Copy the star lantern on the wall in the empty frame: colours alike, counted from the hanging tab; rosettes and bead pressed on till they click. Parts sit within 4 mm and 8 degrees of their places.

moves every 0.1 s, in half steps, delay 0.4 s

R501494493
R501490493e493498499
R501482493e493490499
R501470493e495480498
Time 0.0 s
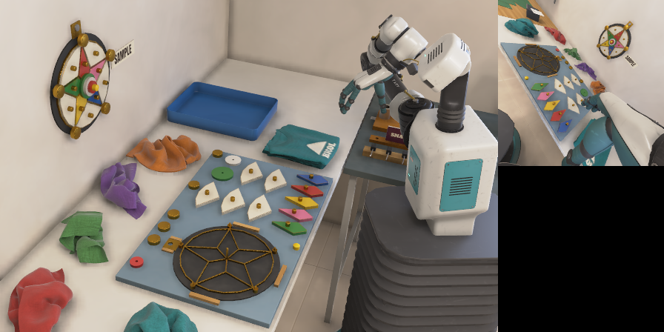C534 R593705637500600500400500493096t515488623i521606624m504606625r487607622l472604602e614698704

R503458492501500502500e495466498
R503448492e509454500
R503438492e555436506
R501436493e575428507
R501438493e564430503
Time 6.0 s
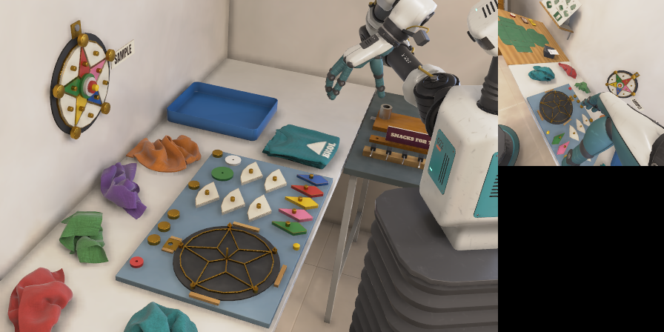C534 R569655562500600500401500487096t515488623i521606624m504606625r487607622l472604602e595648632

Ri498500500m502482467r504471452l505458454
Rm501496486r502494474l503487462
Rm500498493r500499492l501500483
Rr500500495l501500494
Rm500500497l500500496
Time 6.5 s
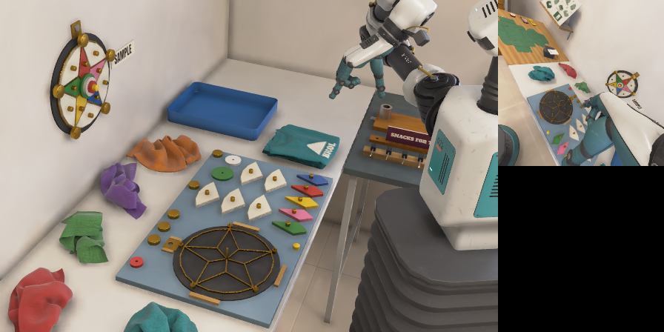C534 R570655561500600500401500487072t515488623i516604624m505546586r490542586l477543590e595648632

Rr500500498l500500498
R497496490499500498500r500501499l500500499
R497496490498502496500
R495496489
R495496489496504496500
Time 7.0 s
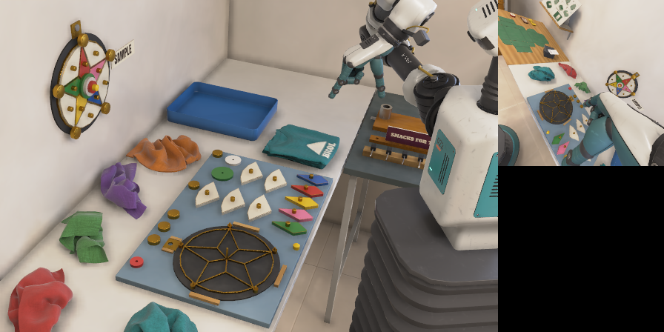C534 R570655561500600500401500487072t515488623i515606624m506544575r490540567l479539560e595648632

R494496488495504494500
R491496487493504495500
R488498490495506494500
R488498486492506493500
R487498487492508488500
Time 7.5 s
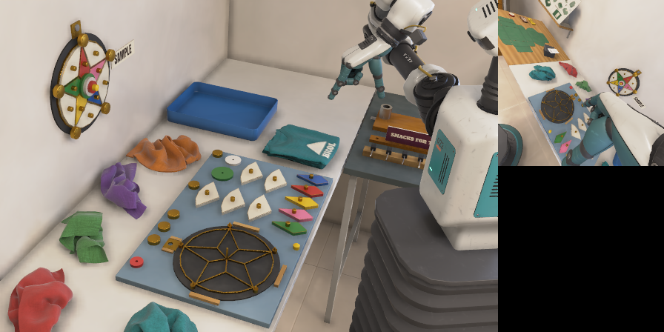C534 R569656561502600497401502488072t515488623i515606624m506544575r490540566l479539560e597647632

R487498487490508489500
R487500487490510489500
R483502484488510490500
R478502488489512488500
R478502487488512486500
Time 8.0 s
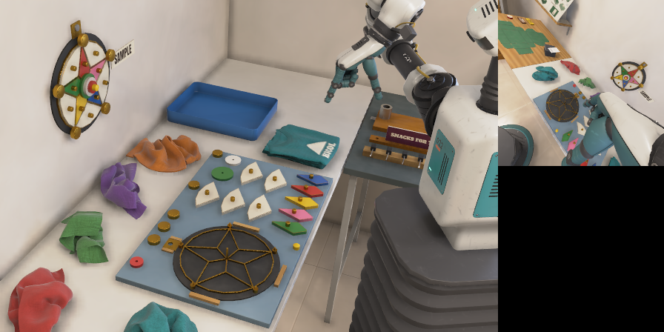C534 R567657560509599491401509493072t515488623i515606624m506544575r490540566l479539560e598646632

R476504488487514484500
R476506488487516484500
R473508487488518486500
R470510489488518486500
R469512491487520484500
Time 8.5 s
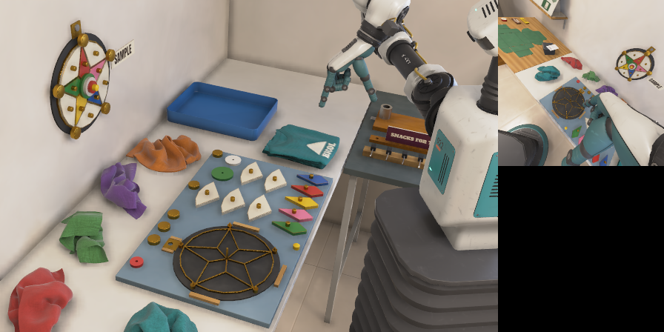C534 R563658558518596480402519501072t515488623i515606624m506544575r490540566l479539560e598647632

R467514492487520484500
R463518494489522483500
R463520494489524483500
R462524495489526483500
R461526497491526482500
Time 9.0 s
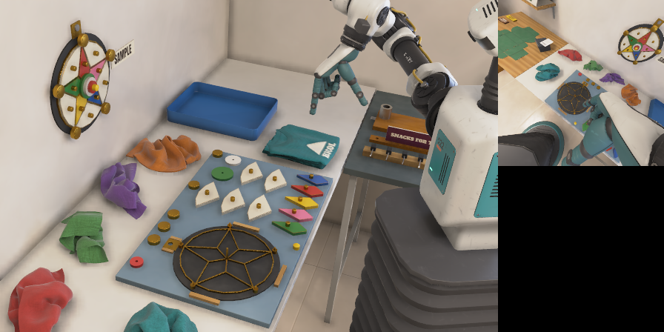C534 R558661556527590467406532513072t515488623i515606624m506544575r490540566l479539560e601643632

R458532501493528481500
R457536504494528483500
R456540506494530483500
R457544508494530483500
R458550510496530484500
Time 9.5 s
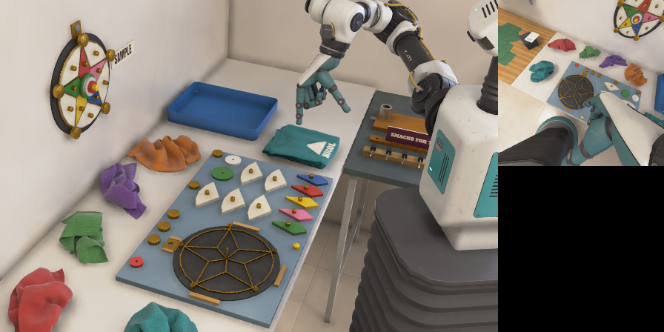C534 R549668556532582453417548527072t515488623i515606624m506544575r490540566l479539560e602638632

R458556514499530485500
R460560518501532484500
R461564520501532484500
R463568523504532485500
R467572528506532486500
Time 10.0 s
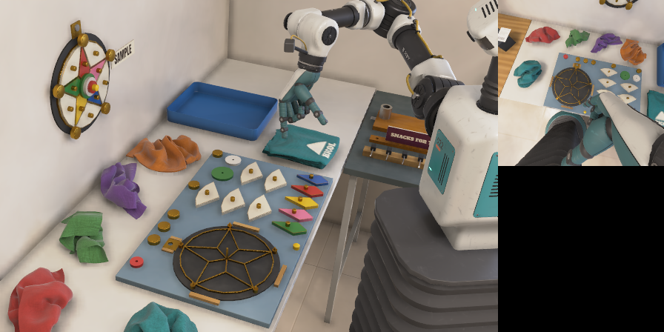C534 R539679559531575441433561543072t515488623i515606624m506544575r490540566l479539560e600632630

R471576531507532487500
R472580534507532487500
R474586538508530489500
R472590546512530494500
R465596556514528502500
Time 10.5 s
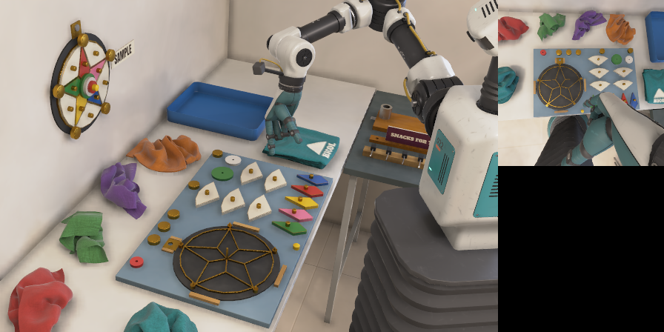C534 R531696565524573436456567559072t515488623i515606624m506544575r490540566l479539560e593626627

R450604574516526514500
R434608596515524530500
R424596612514520545500
R423576622510518555500
R429554621502522562500
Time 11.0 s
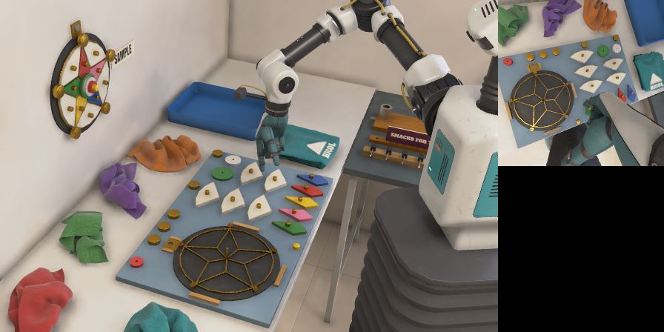C534 R522718576512577437475564573072t515488623i515606624m506544575r490540566l479539560e584625623

R442536612491528563500
R461522596481536559500
R477512574469544554500e576596527
R487504554453554548500e576598518
R491496531432564548500e573598508
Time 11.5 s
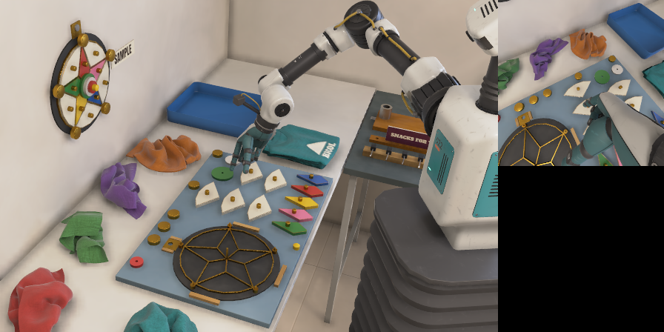C534 R503739604470576443467548581072t515488623i515606624m506544575r490540566l479539560e583638627

R494484514410574548500e572600500
R496472504388584548500e569598490
R500462504373588546500e561588487
R506464508371586543500e554578482
R513474513376580538500e545566477
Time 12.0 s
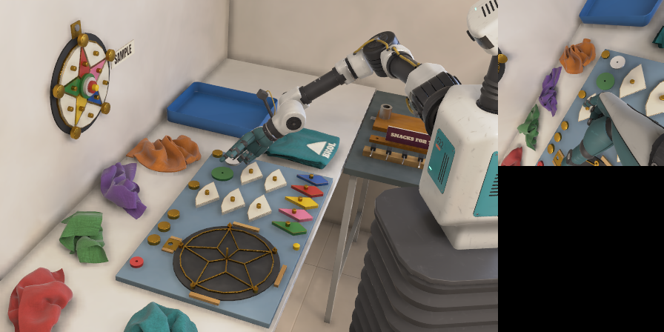C534 R496740619422532446478567571072t515488623i515606624m506544575r490540566l479539560e600660632

R522488520380576534500
R528500524384574532500
R534516528387574528500
R541530528390574526500
R548540528394574525500
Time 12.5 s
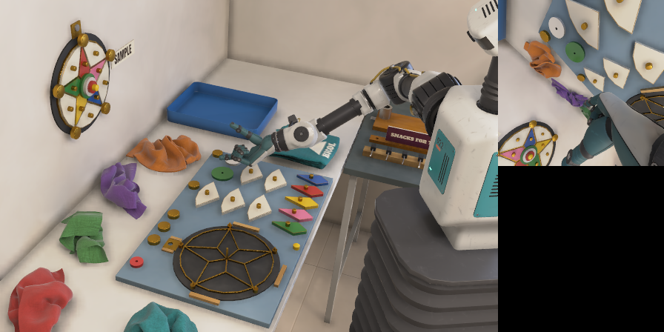C534 R497731626404475515473596494072t515488623i515606624m506544575r490540566l479539560e614679629

R552548523395578524500
R554554518400578524500
R551554512408578522500
R547550508419576521500
R540542504427572519500
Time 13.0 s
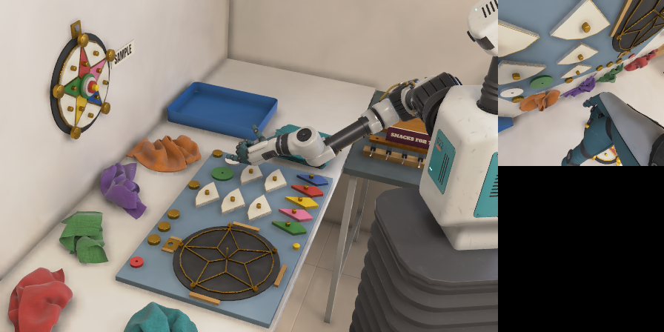C534 R508739636440505580434554448072t515488623i515606624m506544575r490540566l479539560e621690625

R536534504436570519500
R530526505443568520500
R525520505451566518500
R521516507457564517500
R520510508462562517500
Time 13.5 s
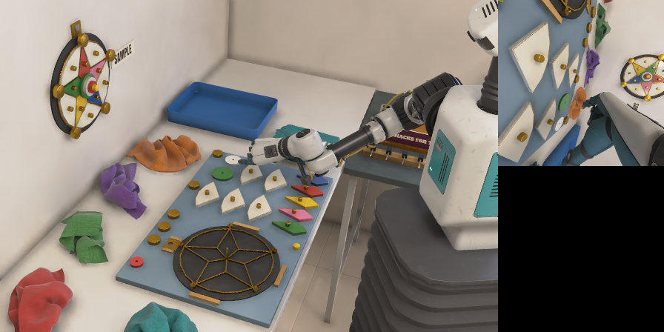C534 R521753640488560579403509478072t515488623i515606624m506544575r490540566l479539560e624695621

R515506508466560517500
R513502509471558517500
R512500510475556517500
R510496511479554515500
R508494512480552514500
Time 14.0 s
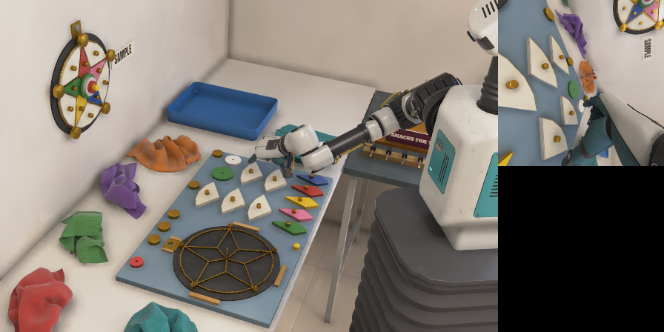C534 R528760641512586549405495531072t515488623i515606624m506544575r490540566l479539560e622695622

R508492512483552515500
R510494511487548513500
R509492509488546513500
R509490509490544512500
R506490508490542512500
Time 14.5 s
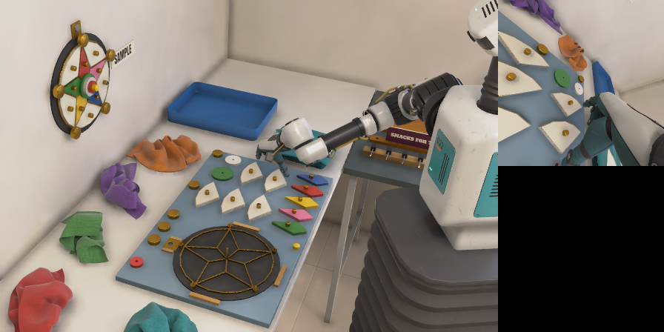C534 R531760643516596524430494571072t515488623i515606624m506544575r490540566l479539560e619693623

R508490507492540511500
R508490507494538510500
R508490507496536509500
R507490505496532506500
R507492505496530506500
